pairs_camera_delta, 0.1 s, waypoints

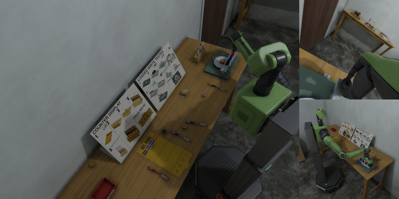R 674 -396 1689, 11 59 80, 63 -66 40, 13, tips 13 26 125, 17 62 126, 7 45 69, -10 41 61. Base. Camera 1294, -11 -59 -80

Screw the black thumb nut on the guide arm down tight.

position x=+0 y=+0 z=+0 rotation rx=+0.1 ry=+0.0 rz=+0.5 grip=-13 thumb thumb_x=+3 thumb_y=-1 thumb_z=+0 index index_x=-2 index_y=+2 index_z=+0 middle middle_x=+0 middle_y=+0 middle_z=+0 ring ring_x=+0 ring_y=+0 ring_z=+0 | base forward=+1 left=+0 turn_left=+0.1
